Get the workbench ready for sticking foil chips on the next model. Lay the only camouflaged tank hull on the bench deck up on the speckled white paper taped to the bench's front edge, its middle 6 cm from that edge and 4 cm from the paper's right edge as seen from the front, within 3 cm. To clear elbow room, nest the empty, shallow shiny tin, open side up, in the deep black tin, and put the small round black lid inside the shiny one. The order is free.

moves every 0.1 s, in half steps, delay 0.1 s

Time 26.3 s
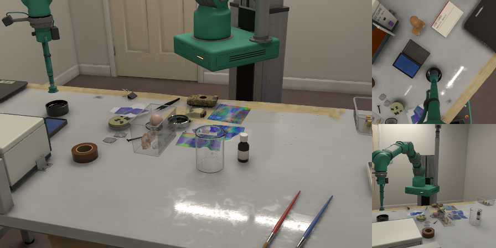C526 R394610552500600500451500587040e464506613

R500436502
R500462502
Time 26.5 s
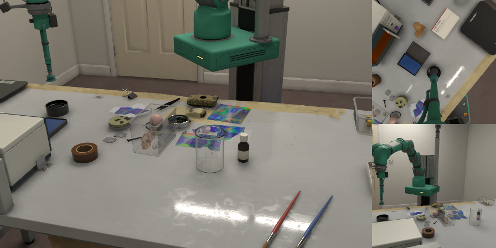C526 R394604552499600500451500587040e464504614

hold
R502496502
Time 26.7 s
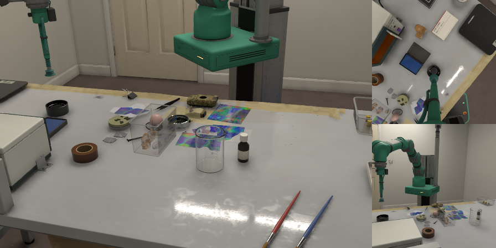C526 R394601552500600500451500587040e465503614

hold
hold
hold
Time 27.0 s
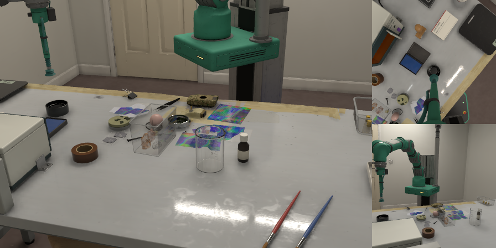C526 R394602552500600500451500587040e465503614

hold
R504496503
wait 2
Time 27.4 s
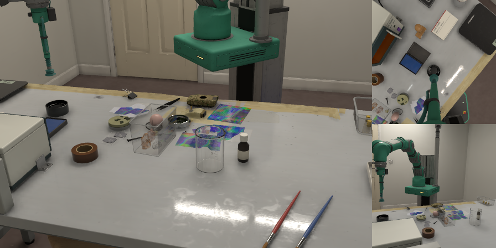C526 R394601552500600500451500587040e465503614

hold
hold
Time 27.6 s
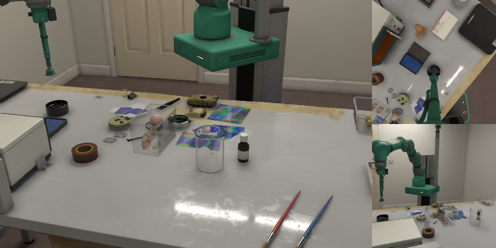C526 R394601552500600500451500587040e465503614

hold
hold
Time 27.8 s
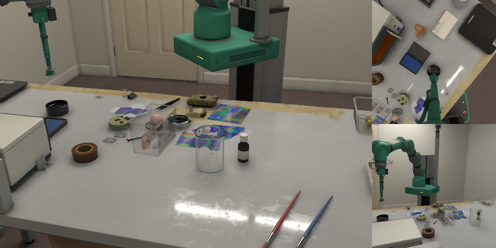C526 R394601552500600500451500587040e465503614

hold
hold
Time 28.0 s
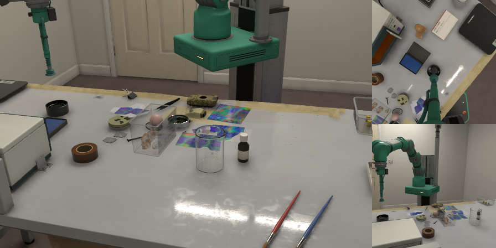C526 R394601552500600500451500587040e465503614

hold
hold
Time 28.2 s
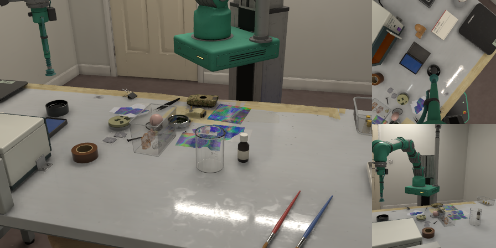C526 R394601552500600500451500587040e465503614

done
